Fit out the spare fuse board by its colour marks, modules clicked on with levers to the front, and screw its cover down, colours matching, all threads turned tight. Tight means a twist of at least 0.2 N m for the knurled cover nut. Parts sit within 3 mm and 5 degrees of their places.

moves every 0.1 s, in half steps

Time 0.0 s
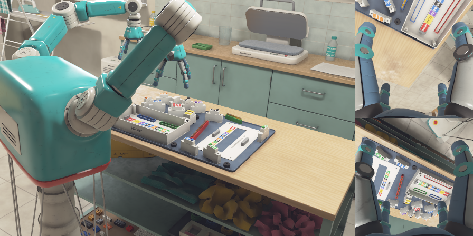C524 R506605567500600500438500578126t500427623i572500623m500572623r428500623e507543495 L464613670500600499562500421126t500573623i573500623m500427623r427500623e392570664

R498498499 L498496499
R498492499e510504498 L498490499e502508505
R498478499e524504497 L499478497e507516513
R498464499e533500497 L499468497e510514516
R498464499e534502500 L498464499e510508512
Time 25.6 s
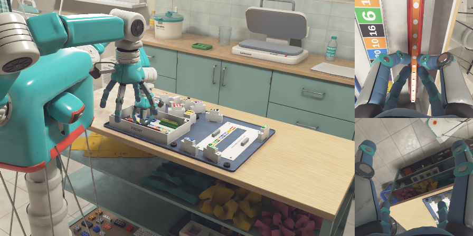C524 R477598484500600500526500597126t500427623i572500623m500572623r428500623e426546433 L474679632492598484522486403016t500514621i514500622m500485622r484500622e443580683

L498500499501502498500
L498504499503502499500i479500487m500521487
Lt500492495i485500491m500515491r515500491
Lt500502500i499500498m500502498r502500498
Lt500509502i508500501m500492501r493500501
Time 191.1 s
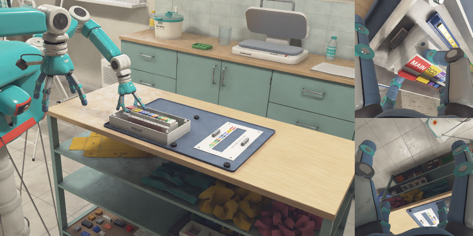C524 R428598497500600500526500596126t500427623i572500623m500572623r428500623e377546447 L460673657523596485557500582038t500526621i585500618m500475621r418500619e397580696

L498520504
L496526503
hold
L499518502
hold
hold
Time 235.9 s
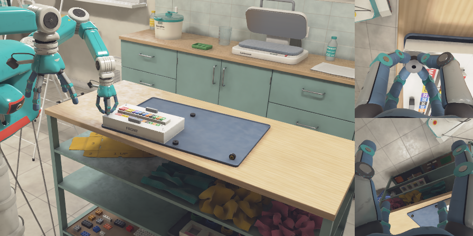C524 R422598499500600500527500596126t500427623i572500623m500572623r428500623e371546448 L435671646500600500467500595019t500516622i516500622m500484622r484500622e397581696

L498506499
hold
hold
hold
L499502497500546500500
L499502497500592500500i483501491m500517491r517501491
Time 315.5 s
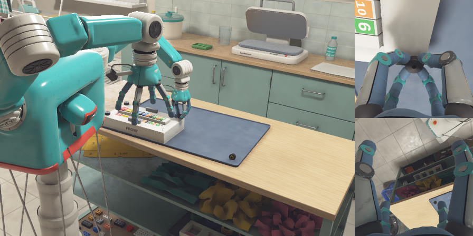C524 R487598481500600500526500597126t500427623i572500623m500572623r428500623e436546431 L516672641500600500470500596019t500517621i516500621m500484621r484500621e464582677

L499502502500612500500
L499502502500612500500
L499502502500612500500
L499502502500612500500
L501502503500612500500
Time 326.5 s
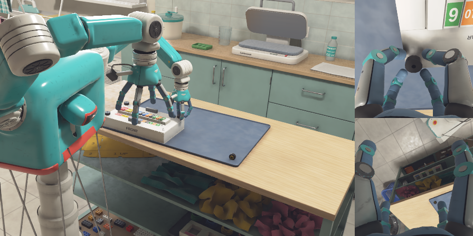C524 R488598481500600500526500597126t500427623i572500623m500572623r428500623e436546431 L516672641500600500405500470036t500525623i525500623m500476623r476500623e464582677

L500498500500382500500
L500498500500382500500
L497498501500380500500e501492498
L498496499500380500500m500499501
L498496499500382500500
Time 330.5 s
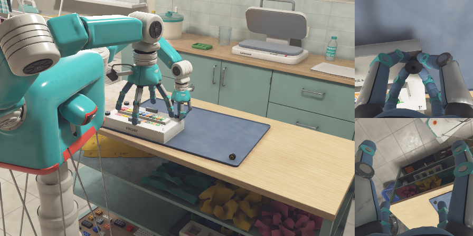C524 R488598481500600500526500597126t500427623i572500623m500572623r428500623e436546431 L516672641500600500600500503020t500516623i517500623m500482622r483500622e464582677

L497496501500618500500
L497496501500618500500t500487493i481501489m500516491r515501492e505494496
L499496502500620500500t500486492i479501488m500518490r517501491
L499496502500620500500t500484491i477501487m500520489r519501490
L499496502500618500500i477501486m500521488r519501489
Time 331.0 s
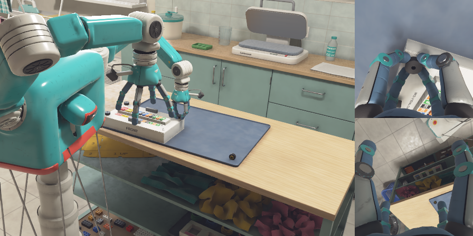C524 R488598481500600500526500597126t500427623i572500623m500572623r428500623e436546431 L516672641500600500546500411019t500515623i516500623m500483622r483500622e464582677

L499496502500618500500i476501486r520501489
L499496502501618498500i477501486
L499496502501618498500i477501486r519501489
L499496502500618500500i477501486r519501489
L501496503500620500500
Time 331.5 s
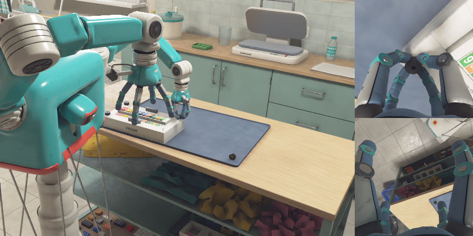C524 R488598481500600500526500597126t500427623i572500623m500572623r428500623e436546431 L516672641500600500441500419019t500515623i516500623m500483622r484500622e464582677

L501496503500618500500
L501496503500618500500
L502496501501618498500t500487493i482501490m500516491r514501492
L500496500501618498500t500496498i493500497m500506497r505500498e501494498
L500496500500610500500t500501500i501500500m500499500r499500500
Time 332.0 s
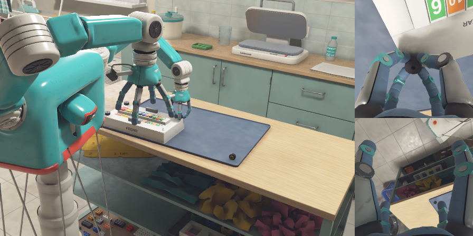C524 R487598481500600500526500597126t500427623i572500623m500572623r428500623e436546431 L516672641500600500402500518020t500516623i517500623m500482622r483500622e464582677

L500496500500570500500t500502500i502500500m500498500r498500500
L500496500500518500500t500503500i503500500m500497500r497500500
L500496500500456500500t500504500i504500500m500496500r496500500
L500498500500406500500t500508500i507500500m500494501r493500501
L497498501500386500500t500506500r495500501
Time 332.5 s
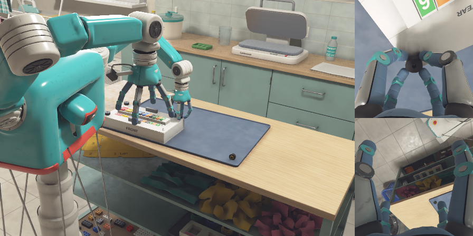C524 R488598481500600500526500597126t500427623i572500623m500572623r428500623e436546431 L516672641500600500401500513030t500522623i522500623m500478623r478500622e464582677

L497498501500384500500i504500500r496500501
L498498499500382500500m500498500
L498498499500380500500
L499498502500382500500
L499496502501382498500
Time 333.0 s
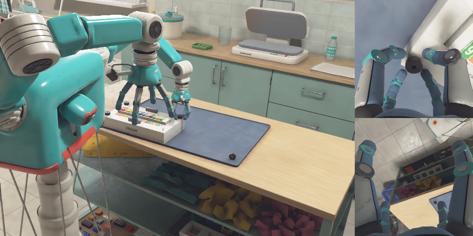C524 R488598481500600500526500597126t500427623i572500623m500572623r428500623e436546431 L516672641499600500444500417038t500526623i525500623m500475623r475500623e464583677

L498496499501380498500e501494498
L498498499500380500500
L500498500500382500500
L499498502500382500500
L497498501500382500500
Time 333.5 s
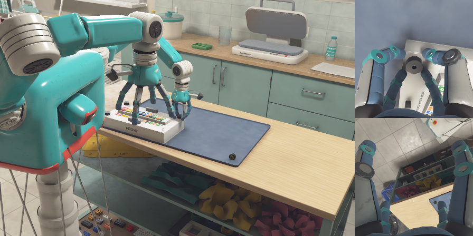C524 R488598481500600500526500597126t500427623i572500623m500572623r428500623e436546431 L516672641500600500550500414038t500526623i526500623m500475623r475500623e464582677

L497498501500380500500
L500496500501382498500
L500496500501382498500
L498498499500382500500
L498498499500380500500e501494498
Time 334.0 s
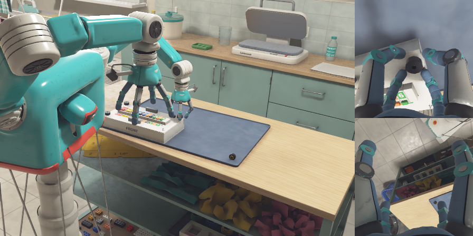C524 R488598481500600500526500597126t500427623i572500623m500572623r428500623e436546431 L516672641500600500600500508038t500526623i526500623m500475623r475500623e464582677

L500498500500380500500
L500496500500382500500
L497498501500382500500
L497498501500382500500
L497498501500382500500
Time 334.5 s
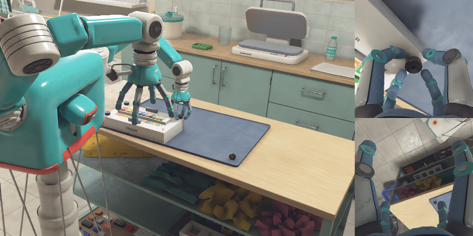C524 R488598481500600500526500597126t500427623i572500623m500572623r428500623e436546431 L516672641500600500536500593038t500526623i526500623m500475623r475500623e464582677

L500498500500380500500t500495500i496500500m500504500r504500500
L500498500500382500500i495500500m500510500r505500500
L498498499500390500500t500495500i495500500m500505500r505500500
L498496499500430500500t500495500i495500500m500505500r505500500
L499496502500474500500t500495500i495500500m500504500r505500500
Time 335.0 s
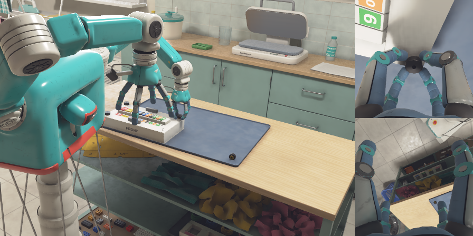C524 R488598481500600500526500597126t500427623i572500623m500572623r428500623e436546431 L516672641500600500444500583026t500520623i521500623m500481623r480500623e464582677

L499498502t500497498i496500498m500505498r504500498
Lt500487493i480500490m500520489r519500490
Lt500478486i468500478m500532477r531500478
Lt500478486i469500478m500532477
Lt500482489i474500482m500527482r526500483
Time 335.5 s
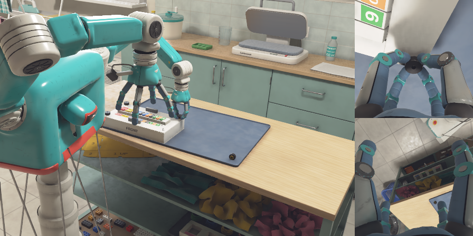C524 R488598481500600500526500597126t500427623i572500623m500572623r428500623e436546431 L516672641500600500442500581019t500516622i516500622m500484622r484500622e464582677

Lt500482489i474500483m500527482
L499494502m500528482
L497492501
Lt500481488i472500480m500529479r527500481
Lt500478486i469500477m500533476r531500478
Lt500476483i466500473m500535471r533500474
Lt500475482i465500471m500537469r535500472
L497492501501526498500
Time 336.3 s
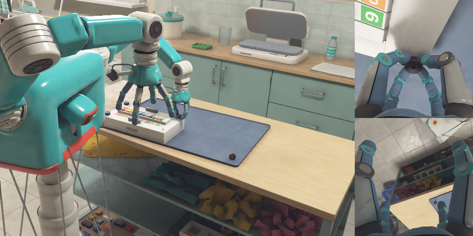C524 R488598481500600500526500597126t500427623i572500623m500572623r428500623e436546431 L516672641500600500442500581018t500516621i516500622m500484622r485500621e464582677

L497492501501574498500e502492496
L497492501500608500500
L499492502500618500500
L497492501500618500500
L497492501500618500500
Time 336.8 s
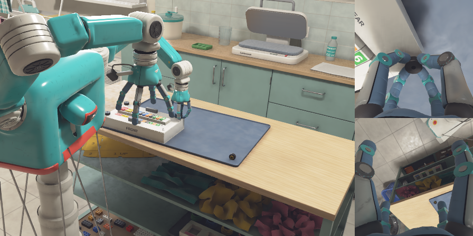C524 R488598481500600500526500597126t500427623i572500623m500572623r428500623e436546431 L516672641500600500530500595018t500515621i516500622m500484622r485500621e464582677

L497492501500618500500
L497492501501618498500
L497492501501620498500
L499492502500620500500
L499494502500618500500
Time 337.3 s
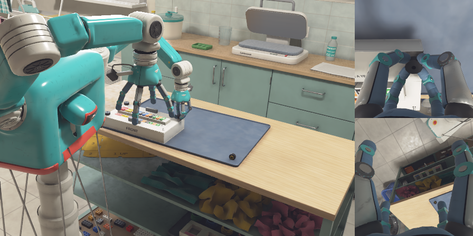C524 R488598481500600500526500597126t500427623i572500623m500572623r428500623e436546431 L516673641500600500599500515018t500516621i516500622m500484622r484500621e464582677

L499492502501618498500
L499492502501618498500
L499494502500620500500e501494498
L499494502500620500500
L499492502500618500500
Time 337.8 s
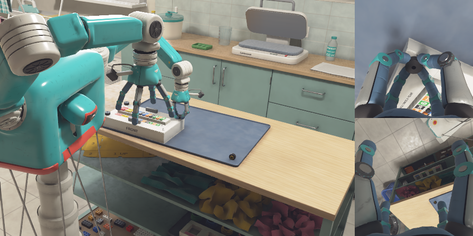C524 R488598481500600500526500597126t500427623i572500623m500572623r428500623e436545431 L516673641500600500556500417018t500516621i516500622m500484622r484500621e464582677

L499492502500618500500
L499494502500618500500
L499494502500620500500
L499492502500620500500
L499494502498618499500
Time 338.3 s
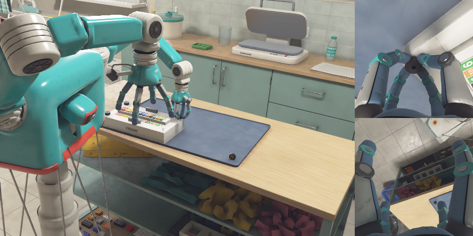C524 R488598481500600500526500597126t500427623i572500623m500572623r428500623e436546431 L516673641499600500450500413018t500516621i516500622m500484622r485500621e464583677

L499494502498618499500
L499492502500618500500
L499494502500618500500e501494498
L499494502500620500500t500487493i479500488m500522487r520500489
L499492502501620498500t500501500i499500500m500501500r501500500
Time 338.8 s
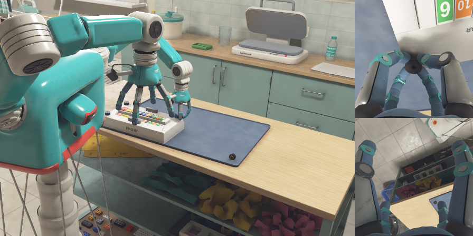C524 R488598481500600500526500597126t500427623i572500623m500572623r428500623e436545431 L516673641500600500400500507018t500516621i516500622m500484622r485500622e464582677

L497494501500592500500t500501500i501500500m500499500r499500500
L497494501500546500500t500502500i502500500m500498500r498500500
L497496501500486500500t500503499i502500499m500497499r497500499
L498496499500428500500t500506500i505500500m500494500r494500500
L498498499500394500500i506500500m500493500r493500501
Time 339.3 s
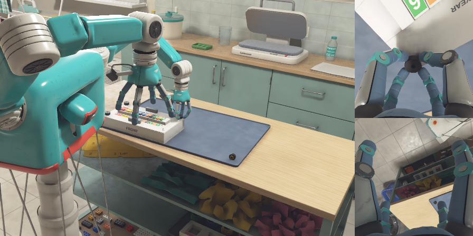C524 R488598481500600500526500597126t500427623i572500623m500572623r428500623e436545431 L516672641500600500403500524028t500521622i520500622m500480622r481500622e464582677

L500498500500382500500t500504502m500495501
L500498500500380500500t500502501
L498498499500382500500
L497498501500382500500t500501500m500499500r499500500e501494498
L497498501500380500500
